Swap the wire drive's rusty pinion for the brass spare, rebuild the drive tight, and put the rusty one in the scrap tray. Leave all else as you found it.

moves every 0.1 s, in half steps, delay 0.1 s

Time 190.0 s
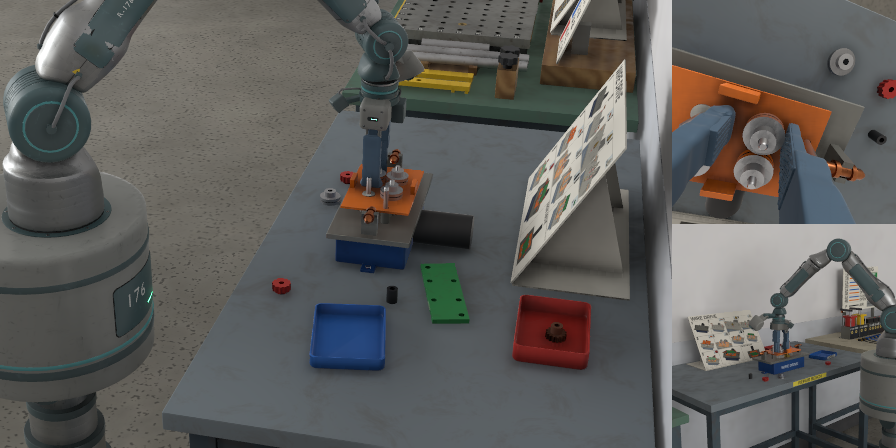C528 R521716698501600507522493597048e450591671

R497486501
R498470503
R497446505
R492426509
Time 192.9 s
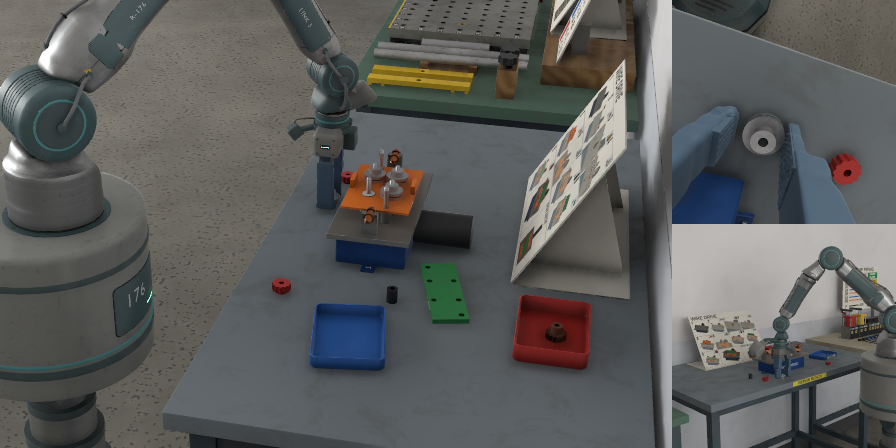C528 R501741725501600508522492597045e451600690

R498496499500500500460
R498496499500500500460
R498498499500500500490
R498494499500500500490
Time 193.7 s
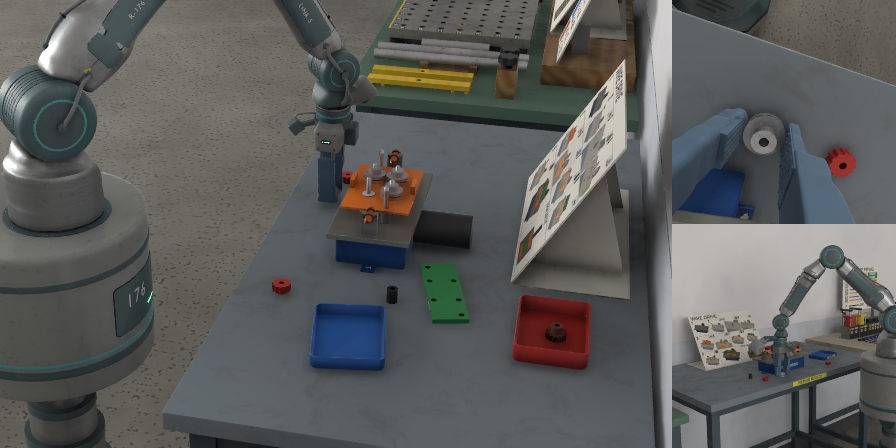C528 R501735725501600508522492597037e449597688

R498472499
hold
R498496499
hold
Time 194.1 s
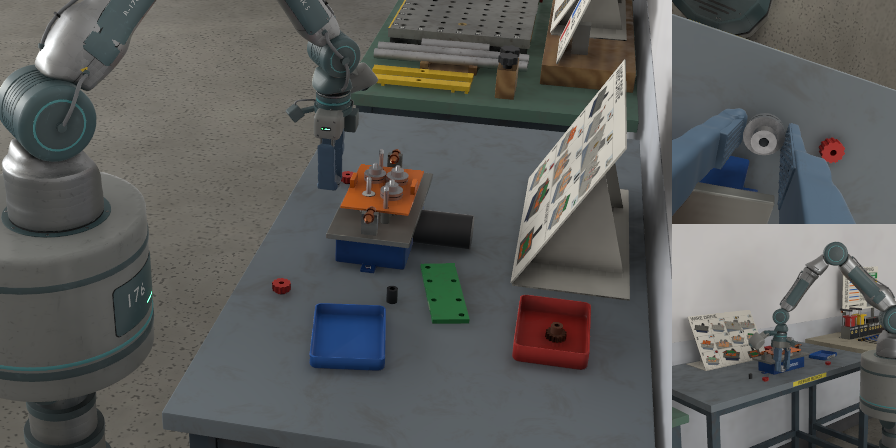C528 R501732725501600508522492597037e447596688

R498492496
R500478488
R506458476
R512434460
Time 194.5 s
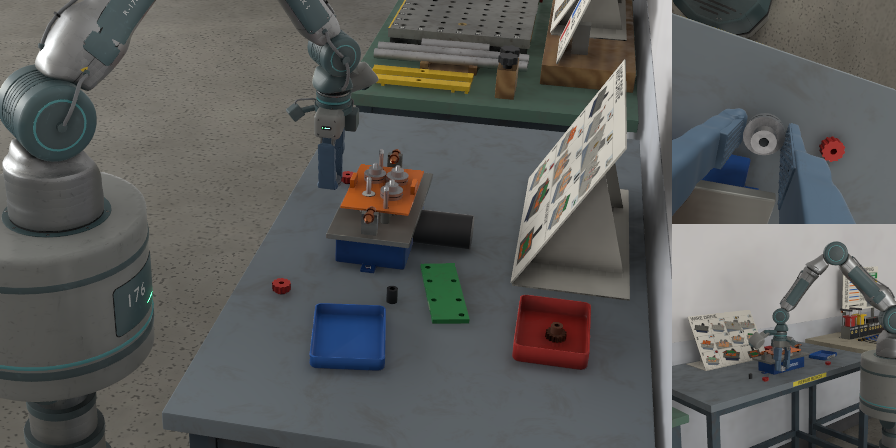C528 R502730724501600508522492597037e446593685

R518416447
R522412433
R526418424
R532436411
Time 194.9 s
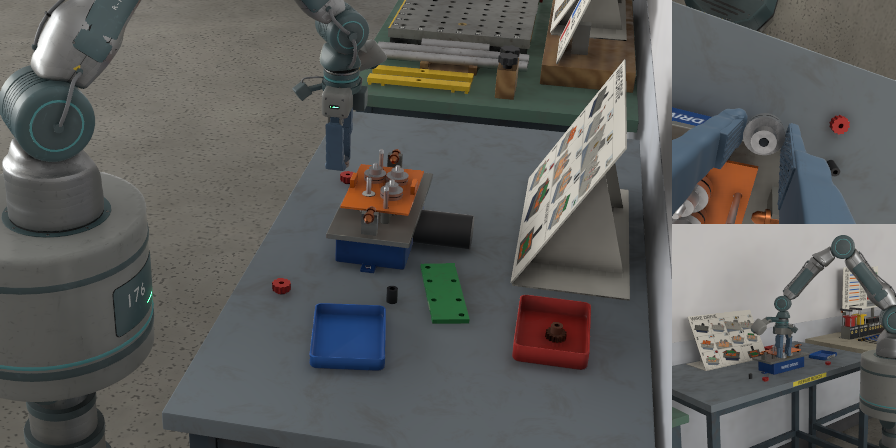C528 R506714712501600509522491597037e440586675

R535454401
R536474397
R535486401
R525504425
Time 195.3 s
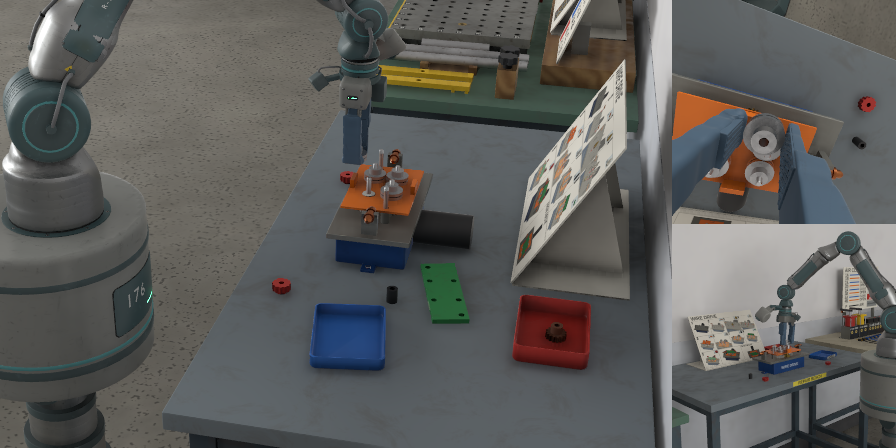C528 R514706692501600509522491597037e441584665

R514514452
R507512478
hold
hold
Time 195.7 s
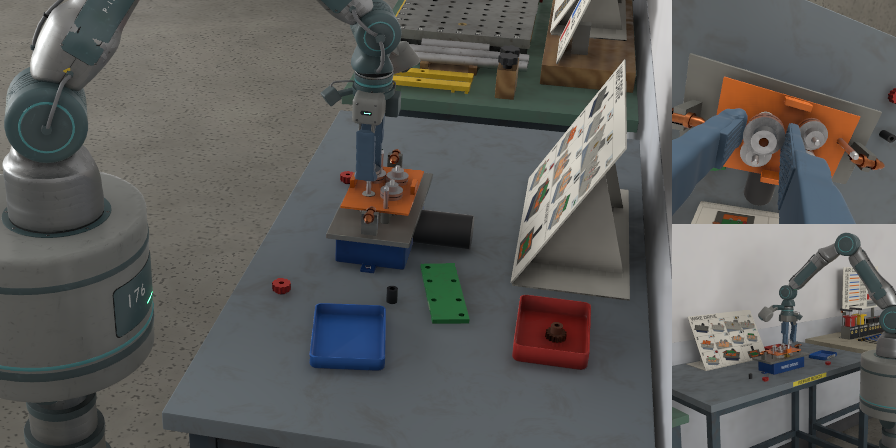C528 R517708684501600508522492597037e443585663

hold
R496498499
R496500499
R496502499
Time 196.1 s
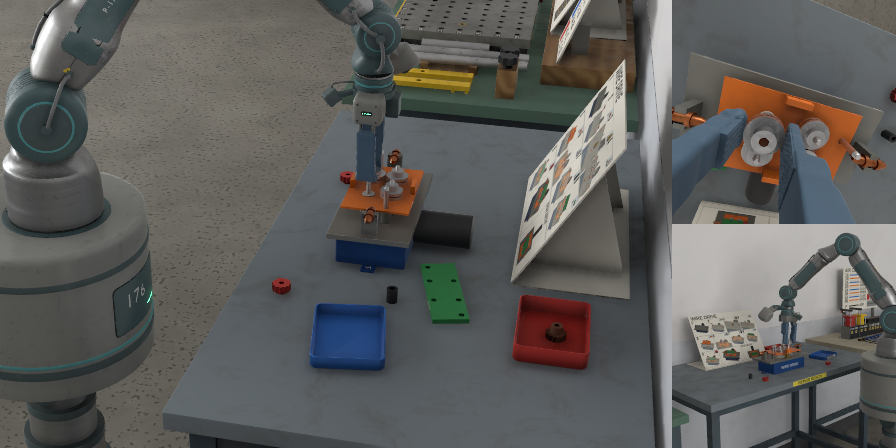C528 R517708684501600508522492597037e443585663

R498506499
R498508499
R498508499
R497508498
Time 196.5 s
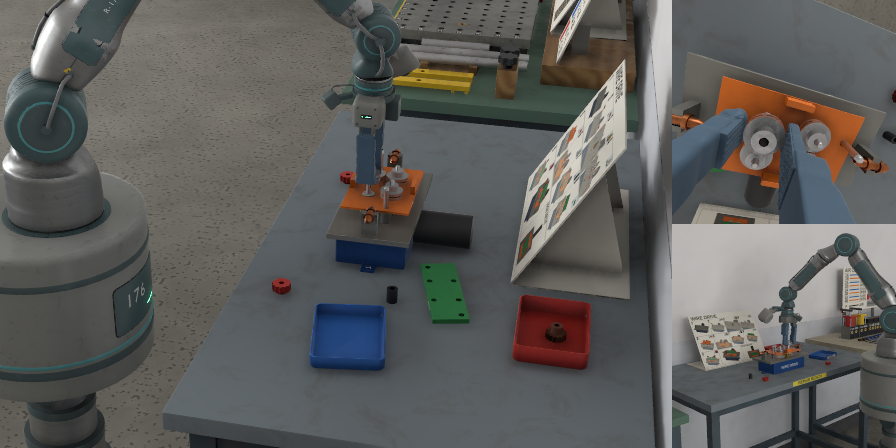C528 R517710684501600508522492597037e444586663

R497508498
R497508498
R496508499
R496508499
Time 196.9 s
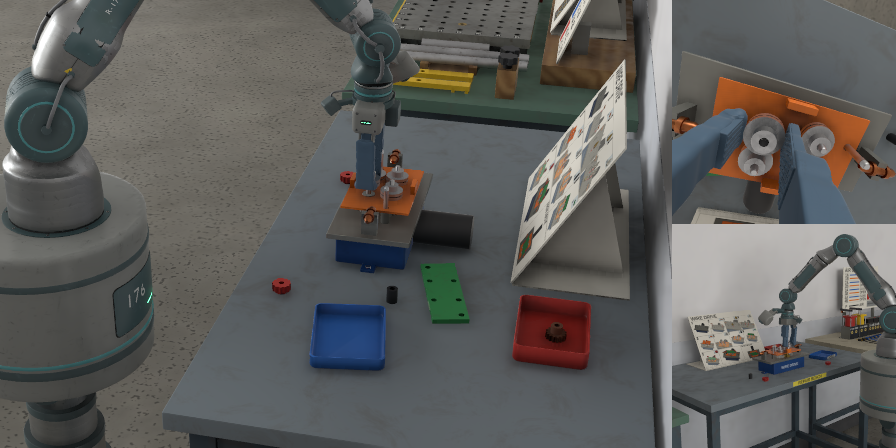C528 R517712684501600508522492597037e445587664

R496510499
R496510499
R496510499
R496508499
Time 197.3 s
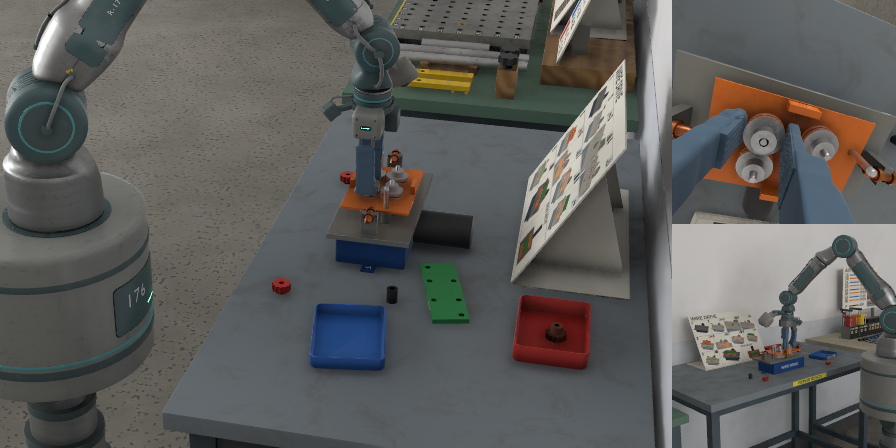C528 R517715684501600508522492597037e447588664

R496508499
R497506501
hold
R498496499
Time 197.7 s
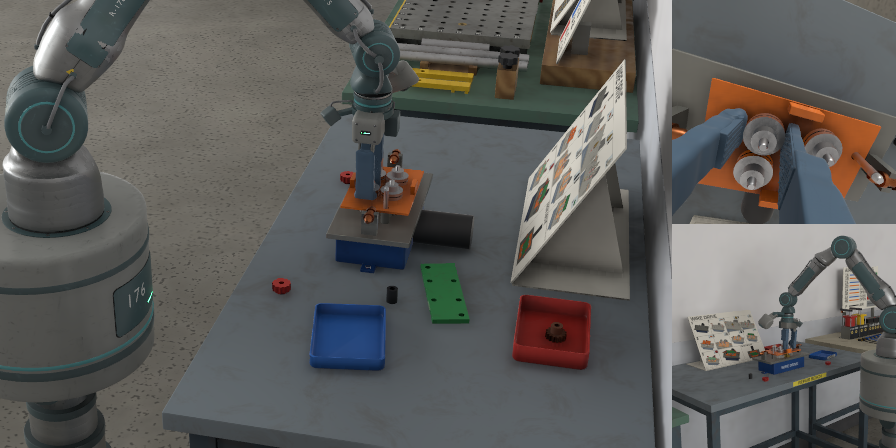C528 R517716684501600508522492597037e447588664

hold
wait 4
R496498499500500500511
hold
hold
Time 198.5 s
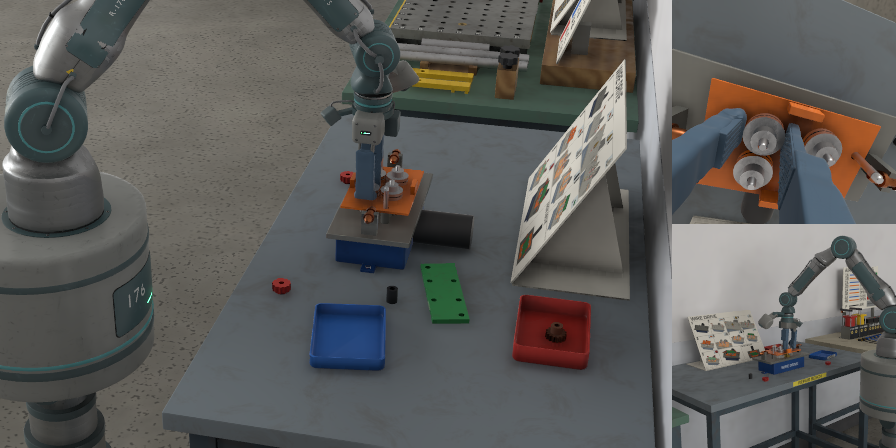C528 R517716684501600508522492597049e447588664

hold
R498494499
R499478502
R500460507
R503444525498496499500
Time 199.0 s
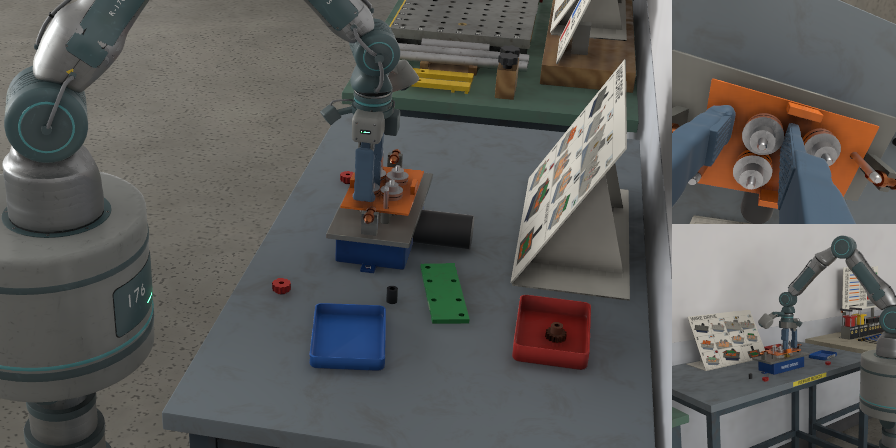C528 R517714684501600508522492597048e445587664

R509440549498492499500
R515454579497486498500
R519478596496484499479
R520494606496482499500
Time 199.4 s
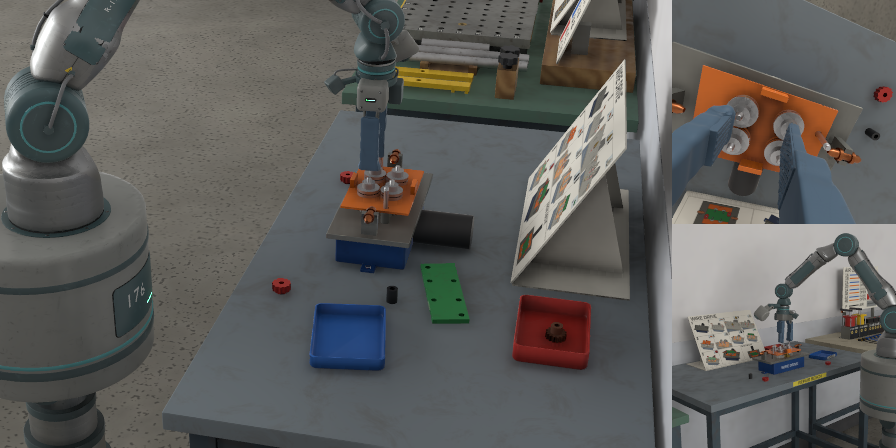C528 R519704696502600506515494599048e444587670

R521500607497482501500
R520502606497482501500
R518508605498482499500
R519516603498482499500
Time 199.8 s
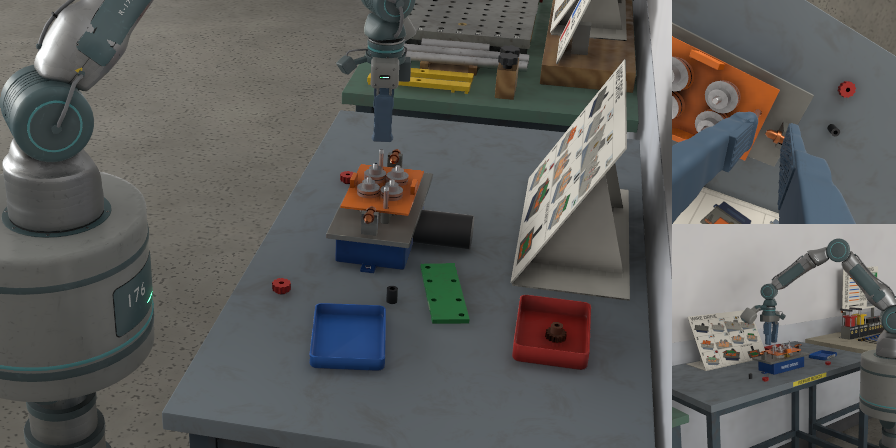C528 R524705719500600502503498600027e450595682

R518526600498484499500
R518544590498486499500
R514558578500488500500
R508574553500490500500
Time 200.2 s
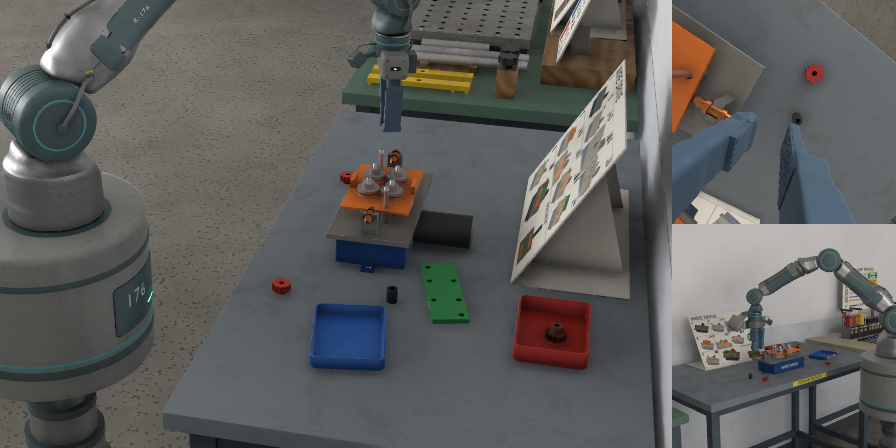C528 R528712739500600500491500600027e456608695

R503586528
R501576510
R499554504
R499526502501498498500
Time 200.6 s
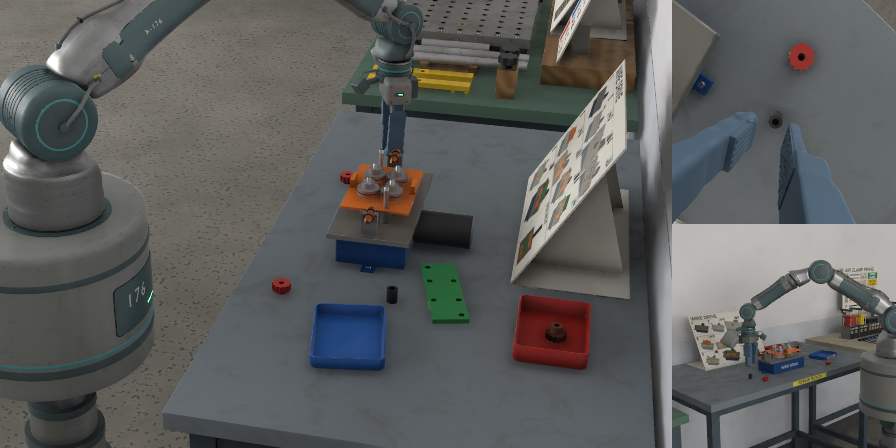C528 R530729745500600500488500599027e460617700

hold
hold
hold
hold
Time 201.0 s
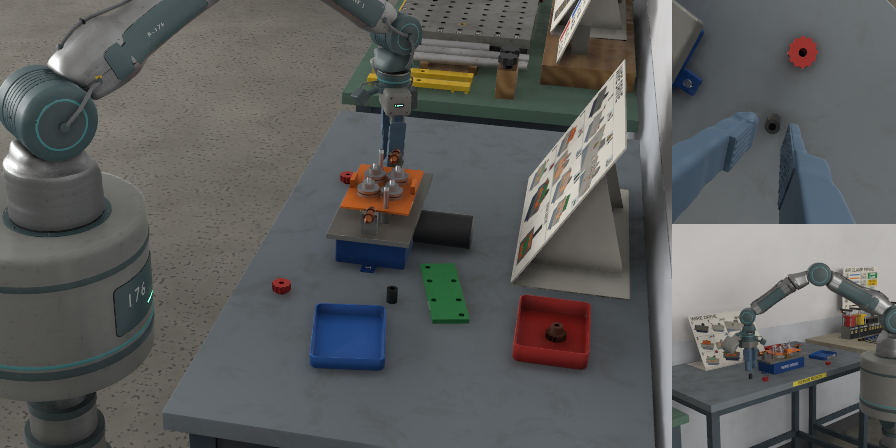C528 R529731745500600500487500599027e461618700

R498516496
R499534494
R499544494500502500500
R499538497
